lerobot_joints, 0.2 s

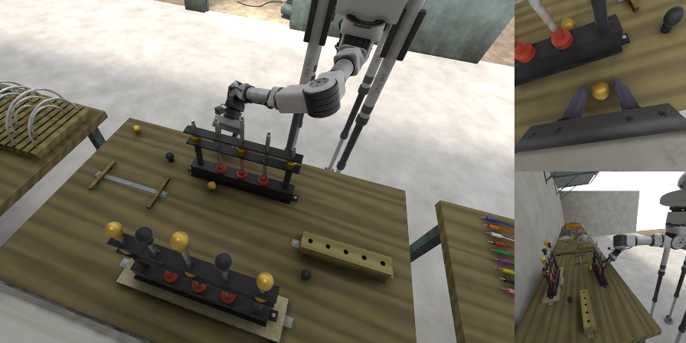R joints 6 94 115 116 137 92 -126, 608 -373 848, 71 -5 -70, -8 -100 0, 51. Torso joints 664. Base. Camera 1213 -74 1556, -61 -15 -78, -31 95 5
{"j1.pos": 5.5, "j2.pos": 93.8, "j3.pos": 114.7, "j4.pos": 116.3, "j5.pos": 137.0, "j6.pos": 91.8, "j7.pos": -126.1, "grip.pos": 46, "t1.pos": 664.0, "forward.pos": 0.0, "left.pos": 0.0, "turn_left.pos": 0.0}

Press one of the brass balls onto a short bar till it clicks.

{"j1.pos": 5.6, "j2.pos": 93.4, "j3.pos": 115.0, "j4.pos": 116.0, "j5.pos": 137.4, "j6.pos": 91.6, "j7.pos": -126.3, "grip.pos": 47, "t1.pos": 664.1, "forward.pos": 0.0, "left.pos": -0.1, "turn_left.pos": 0.0}
